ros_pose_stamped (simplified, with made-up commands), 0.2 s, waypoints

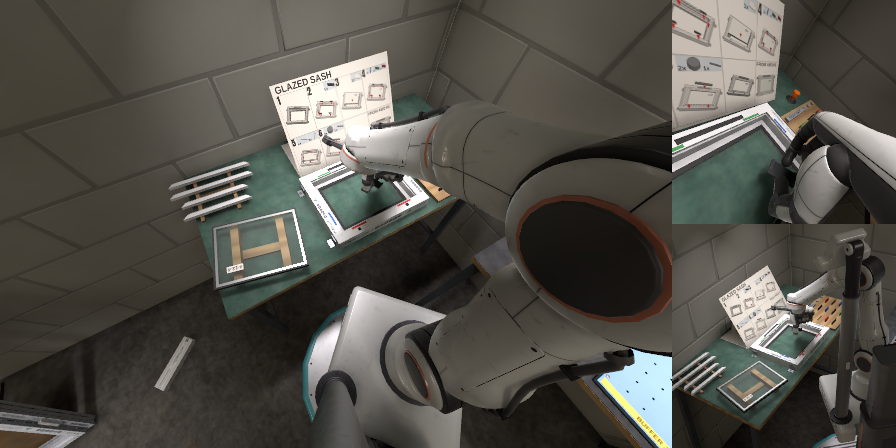R 509 215 84, 1 1 -100, 93 -37 1, 9, tips 24 44 155, 26 84 157, 9 64 89, -15 61 79, -31 60 73. Base. Camera 2 177 698, 46 15 -87, 32 -95 0
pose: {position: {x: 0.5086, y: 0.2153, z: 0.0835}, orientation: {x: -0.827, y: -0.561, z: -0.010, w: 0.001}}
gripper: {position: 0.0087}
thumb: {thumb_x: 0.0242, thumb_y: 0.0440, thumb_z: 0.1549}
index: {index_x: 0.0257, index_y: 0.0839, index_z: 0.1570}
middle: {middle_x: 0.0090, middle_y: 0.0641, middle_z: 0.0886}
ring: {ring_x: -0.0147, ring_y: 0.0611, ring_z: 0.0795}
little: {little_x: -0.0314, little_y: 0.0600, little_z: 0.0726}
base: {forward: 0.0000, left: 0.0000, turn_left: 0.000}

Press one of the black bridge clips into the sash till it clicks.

pose: {position: {x: 0.4718, y: 0.2574, z: 0.0798}, orientation: {x: -0.957, y: -0.290, z: -0.004, w: 0.005}}
gripper: {position: 0.0000}
thumb: {thumb_x: 0.0248, thumb_y: 0.0495, thumb_z: 0.1528}
index: {index_x: 0.0264, index_y: 0.0793, index_z: 0.1550}
middle: {middle_x: 0.0090, middle_y: 0.0641, middle_z: 0.0885}
ring: {ring_x: -0.0151, ring_y: 0.0616, ring_z: 0.0791}
little: {little_x: -0.0302, little_y: 0.0589, little_z: 0.0731}
base: {forward: -0.0002, left: 0.0000, turn_left: 0.000}
